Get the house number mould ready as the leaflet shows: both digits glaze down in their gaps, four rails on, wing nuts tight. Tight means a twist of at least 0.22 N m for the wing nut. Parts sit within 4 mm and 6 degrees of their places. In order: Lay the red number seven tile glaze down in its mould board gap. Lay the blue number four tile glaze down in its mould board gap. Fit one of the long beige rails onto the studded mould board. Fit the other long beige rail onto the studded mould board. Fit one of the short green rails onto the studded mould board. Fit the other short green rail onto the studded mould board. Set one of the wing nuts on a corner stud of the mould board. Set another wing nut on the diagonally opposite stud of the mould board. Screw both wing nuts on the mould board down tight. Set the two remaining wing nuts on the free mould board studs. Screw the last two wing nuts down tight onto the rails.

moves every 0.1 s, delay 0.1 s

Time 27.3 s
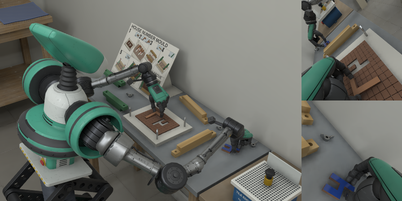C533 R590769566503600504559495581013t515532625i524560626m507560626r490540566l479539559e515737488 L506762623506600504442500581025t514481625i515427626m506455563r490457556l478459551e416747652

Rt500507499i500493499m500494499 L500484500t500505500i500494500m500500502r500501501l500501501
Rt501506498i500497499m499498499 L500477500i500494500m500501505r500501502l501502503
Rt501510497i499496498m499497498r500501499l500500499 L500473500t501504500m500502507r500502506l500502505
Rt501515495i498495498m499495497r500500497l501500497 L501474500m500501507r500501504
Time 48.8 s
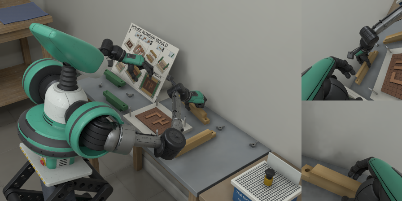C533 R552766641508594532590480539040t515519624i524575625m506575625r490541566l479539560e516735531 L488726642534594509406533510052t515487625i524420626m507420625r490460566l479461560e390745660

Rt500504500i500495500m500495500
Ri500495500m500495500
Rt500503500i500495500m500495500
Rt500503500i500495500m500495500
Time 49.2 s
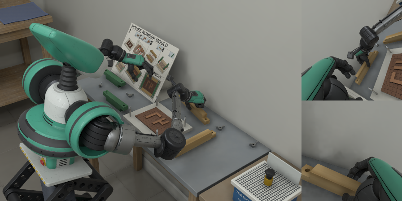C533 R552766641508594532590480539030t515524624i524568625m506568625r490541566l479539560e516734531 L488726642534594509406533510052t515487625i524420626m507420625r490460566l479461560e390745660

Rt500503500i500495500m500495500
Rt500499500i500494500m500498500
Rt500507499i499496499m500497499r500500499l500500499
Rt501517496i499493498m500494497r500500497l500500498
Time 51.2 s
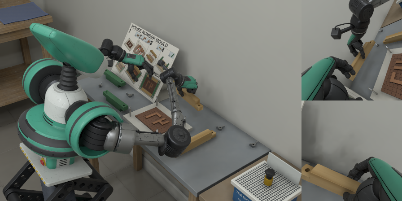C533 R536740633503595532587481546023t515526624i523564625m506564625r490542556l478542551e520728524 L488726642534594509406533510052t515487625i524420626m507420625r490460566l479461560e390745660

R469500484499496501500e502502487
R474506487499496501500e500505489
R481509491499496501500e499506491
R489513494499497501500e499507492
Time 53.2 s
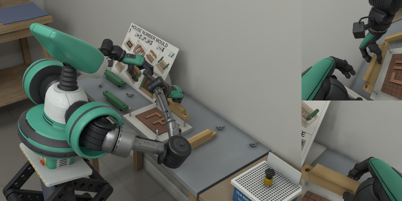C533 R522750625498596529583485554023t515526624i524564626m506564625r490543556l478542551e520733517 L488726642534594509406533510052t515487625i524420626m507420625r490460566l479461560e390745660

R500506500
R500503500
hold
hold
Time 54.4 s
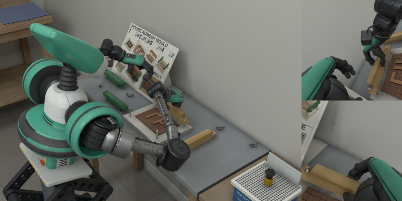C533 R522757625498596529583485554023t515526624i524564626m506564625r490543556l478542551e519736515 L488726642534594509406533510052t515487625i524420626m507420625r490460566l479461560e390745660

R501512500
R500508500
R500504500
hold
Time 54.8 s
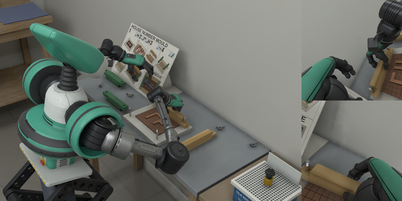C533 R523761625498596530583485554023t515526624i524564626m506564625r490543556l478542551e518738515 L488726642534594509406533510052t515487625i524420626m507420625r490460566l479461560e390745660

hold
Rt501512497i499494498m499494498 Lt500499500i500501500m499501500
R500501500t500499500i500499500m500499500 Lt500494499i499503499m499503499r500500499l500500499
Ri500501500m500501500 Lt500498500i500503500m500502500r500499500l501500500
Rt500499500i500502500m500502500 Lt500498500
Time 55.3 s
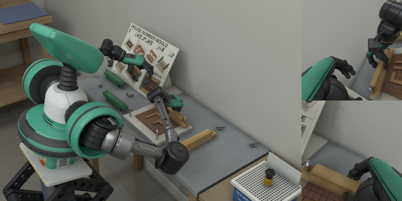C533 R523761625498596530583485554025t515524624i524564626m506564625r490543556l478542551e518738515 L488726642534594509406533510047t515484624i524422625m506422625r490460566l478461559e390745660

Rt500499500i500503500m500503500 Lt500494500i500503500m500503500r500500499l500500499
Rt500498500i500503500m500503500 Lt500499500i500501500m500501500r500500501l500500501
Rt500492500i500509500m500509500r500500503l500498503 Lt500494499i500503499m500503499r500500499l500500499
Rt500494500r500499504l500499503 Lt500502500i500499500m500500501r500500501l500500501
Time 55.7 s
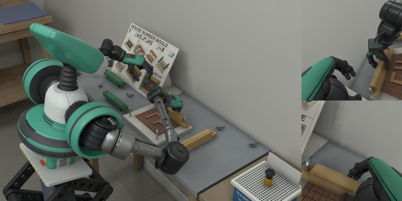C533 R523762625498596529583485554033t515521624i524569626m506569625r490543556l478542551e518738515 L488726642534594509406533510041t515480624i524424625m506424625r490460566l479461559e390745660

Rt500497500r500498507l501498506 Lt500502500i500499500m500500501
Rl501500504 Lm500499500
Rr500500504l500500503
Rr500500502l500500502
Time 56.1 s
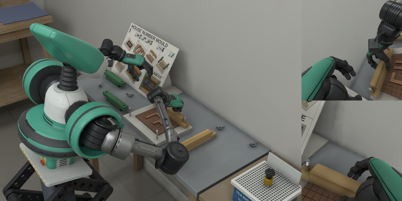C533 R523761625498596529583485554042t515518624i524575626m506575625r490541563l478540557e518738515 L488726642534594509406533510044t515482624i524424625m506424625r490460566l479461560e390745660

Rr500500502
hold
R500494500r500500502l500500501
R500484500e504491503
R503473498e506486502
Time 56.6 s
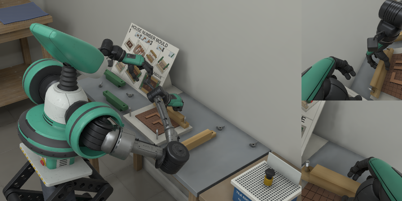C533 R523758625498596529583485554042t515518624i524575626m506575625r490541566l478540559e519736515 L488726642534594509406533510044t515482624i524424625m506423625r490460566l479461560e390745660

R508464494l501499501
R515461490r500499500 L504502494501502500500
R523464486 L511505486503504501500
R530468482 L519508476505506501500
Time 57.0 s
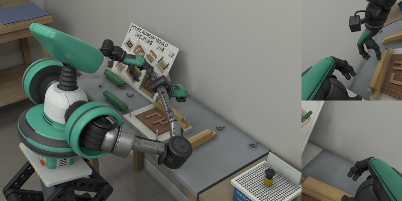C533 R529743621498596529583485554042t515518624i524575626m506575625r490540566l479539560e521730513 L490727639534594510406532513044t515482624i524424625m506423625r490460566l479461560e392745660

R532471480 L525511468506508501500
R531475481 L529513462507509501500
R528478483e504486486 L531513460507510501500
R524480485 L532512459506510501500
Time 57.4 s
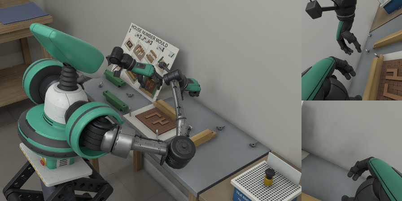C533 R542732613498596529583485554042t515518624i524575626m506575625r490540566l479539560e523724507 L502733624533593515408528528044t515482624i524424625m506423625r490460566l479461560e406746656

R521482488 L532512459506510501500
R516485490 L531512459507509501500
R513487492 L531512460507509501500
R508491495 L531512459506509500500
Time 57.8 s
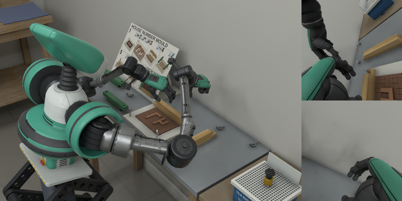C533 R549725608498596529583485554042t515518624i524575626m506575625r490540566l479539560e524721504 L516738607533592519413522543044t515482624i524424625m506423625r490460566l479461560e422745649

L531513459506510500500
L531514460507510501500
L531514461507511501500
L530514463507511501500
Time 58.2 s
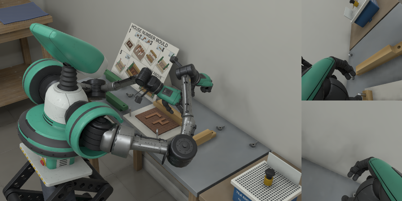C533 R550724608498596529583485554042t515518624i524575626m506575625r490540566l479539560e524720504 L530744590535591524420515558044t515482624i524424625m506423625r490460566l479461560e436742639

L527514466507511501500
L522515470507511501500
L518515475507511500500e515490485
L514514482507511500500e511485494
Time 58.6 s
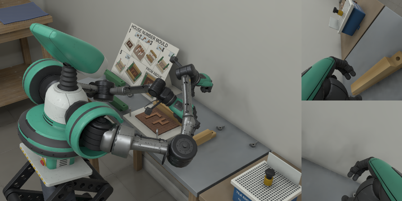C533 R550724608498596529583485554042t515518624i524575626m506575625r490540566l479539560e524720504 L540751577537588528430506572044t515482624i524424625m506423625r490460566l479461560e445738630

L509514489507511501500e508483501
L504511495505508501500e505488503
Le501495502
hold
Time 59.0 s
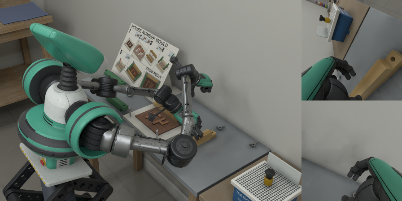C533 R550725608498596529583485554042t515518624i524575626m506575625r490540566l479539560e524720504 L542755574540586531439500579044t515482624i524424625m506423625r490460566l479461560e448733631

L500499500
hold
hold
L502507502
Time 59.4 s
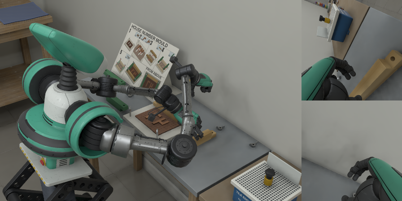C533 R550724608498596529583485554042t515518624i524575626m506575625r490540566l479539560e524720504 L542755574540587531439500579044t515482624i524424625m506423625r490460566l479461560e447733631

L504514504500501500500
L504517503
R500499500 L502516502
L500513501
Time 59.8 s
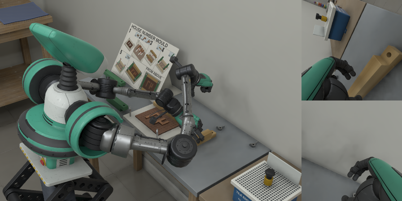C533 R550724608498596529583485554042t515518624i524575626m506575625r490540566l479539560e524720504 L544762575540587530440500580044t515482624i524424625m506423625r490460566l479461560e447735630

L500509500
L500505500
hold
hold
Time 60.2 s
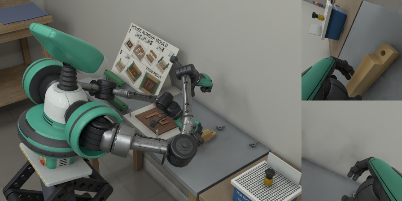C533 R550724608498596529583485554042t515518624i524575626m506575625r490540566l479539560e524720504 L544764575540587530440500580044t515482624i524424625m506423625r490460566l479461560e446736630

hold
Lt500495500i500505500m500504500
hold
Lt500495500m500504500
Lt500496500i500504500m500504500
Lt500496500i500504500m500504500
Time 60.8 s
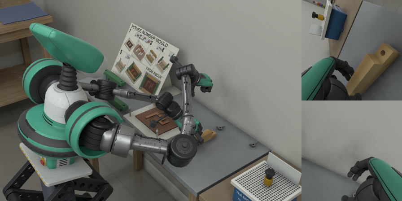C533 R550724608498596529583485554042t515518624i524575626m506575625r490540566l479539560e524720504 L544764575540587530440500580034t515477624i524428625m506428625r490460566l479461560e446736630

Li500504500m500504500
Lt500496500i500504500m500504500
Lt500496500i500504500m500504500
Lt500496500i500499500m500504500
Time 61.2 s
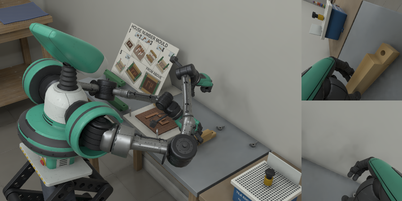C533 R550724608498596529583485554042t515518624i524575626m506575625r490540566l479539560e524720504 L544764575540587530440500580026t515474624i524433625m506432625r490460566l479461560e446736630

Li500502500m500501500
Lt501488496i499506498m500504498r500500498l500500498
Lt502480493i498511497m499508496r500500497l501500497
Lt502478493i498511497m499510496
Lt502478493i499511497m499510496r500500497l501499497
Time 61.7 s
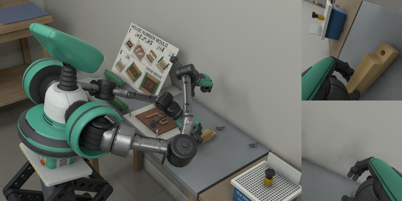C533 R550724608498596529583485554042t515518624i524575626m506575625r490540566l479539560e524720504 L544764575540587530440500580023t515471624i523434625m506434625r490460564l479461557e446736630

Lr500500497
Ll500500498
Lr500500497l500500498
L500493499
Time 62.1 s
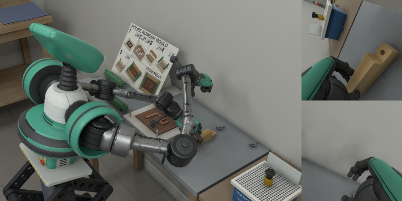C533 R550724608498596529583485554042t515518624i524575626m506575625r490540566l479539560e524720504 L544764575540587530440500580023t515471624i524434625m506434625r490460561l479460555e446736630

L499482499i498511497r500500497l500499498
L495469499
L488459499
L482456499500503500500t501479493r499499498l500499498
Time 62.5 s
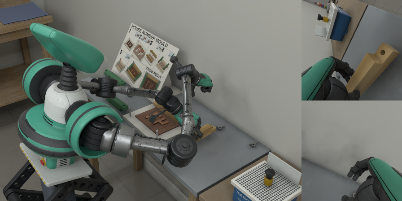C533 R550724608498596529583485554042t515518624i524575626m506575625r490540566l479539560e524720504 L542753575540587530440500580023t515471624i523434625m506434625r491460558l479460553e447732632

L476460499500507500500
L473466499500512500500
L472471500500516500500r500498499
L471474501500518501500
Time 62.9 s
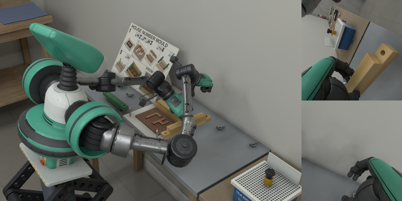C533 R550724608498596530583485554042t515518624i524575626m506575625r490540566l479539560e524720504 L531738574545586523454500589023t515471624i523434625m506434625r490459556l478459551e445729638

L470477501500518501500
L470479502500518501500
L469480503500518500500
L469482504500518500500
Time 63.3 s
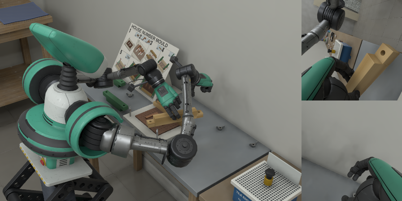C533 R550724608498596530583485554042t515518624i524575626m506575625r490540566l479539560e524720504 L518728575549586511479500598023t515471624i523434625m506434625r490458556l478459551e441728644

L470485506499519501500
L472489507499519501500
L473492509500518501500
L474494510500518501500
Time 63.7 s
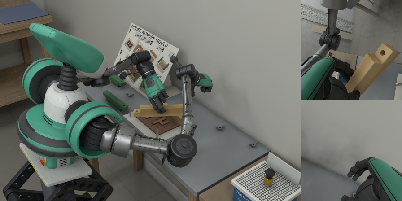C533 R550724608498596529583485554042t515518624i524575626m506575625r490540566l479539560e524720504 L506723577550586497506500600023t515471624i523434625m506434625r490458556l478459551e436729648

L476496512500518501500
L479499513500518500500
L482502515500518500500e491503507
L484505516500519501500e492503506
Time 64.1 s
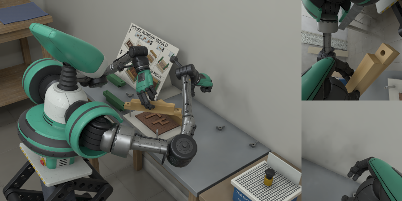C533 R550724608498596529583485554042t515518624i524575626m506575625r490540566l479539560e524720504 L496723582548586484532500595023t515471624i523434625m506434625r490458556l478459551e432730651

L487508517500519501500
L489510518499518501500
L491512518500518501500
L493513518500518500500
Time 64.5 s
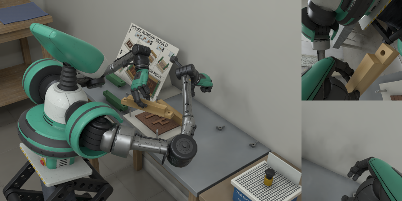C533 R550724608498596529583485554042t515518624i524575626m506575625r490540566l479539560e524720504 L491727590541587471557500582023t515471624i523434625m506434625r490458556l478459551e429732652

L494514518500518500500e498499502
L496515518501518500500e498493505
L497515517501518500500e499489506
L498517516500514501500e497490507
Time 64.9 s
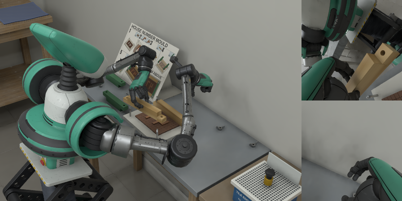C533 R550724608498596529583485554042t515518624i524575626m506575625r490540566l479539560e524720504 L489733597532586461577500564023t515471624i523434625m506434625r490458556l478459551e428731654

L498520515500509501500e492493508
L498521513501504500500e490494509
L498519509e490497507
L499513504e494500504
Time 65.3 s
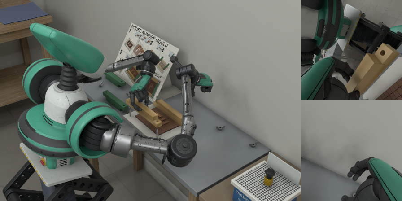C533 R550724608498596529583485554042t515518624i524575626m506575625r490540566l479539560e524720504 L488742602528587459582501557023t515471624i523434625m506434625r490458556l478459551e425728657

L499505501
hold
hold
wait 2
L501503500
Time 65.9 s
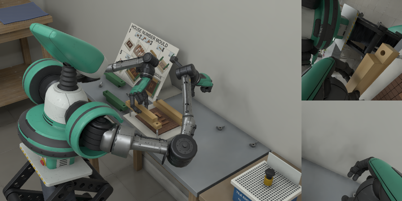C533 R550724608498596529583485554042t515518624i524575626m506575625r490540566l479539560e524720504 L488744603528587459582500557023t515471624i523434625m506434625r490458556l478459551e424729658

L502507501500501501500
L501509501
L500507500
L499504500
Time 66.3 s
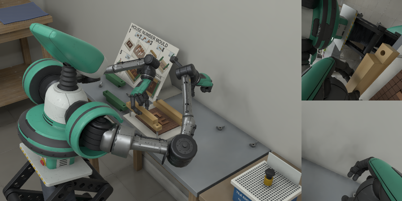C533 R550724608498596529583485554042t515518624i524575626m506575625r490540566l479539560e524720504 L488747603527587459583501556023t515471624i523434625m506434625r490458556l478459551e424730657

hold
hold
hold
L500502501
L500506501
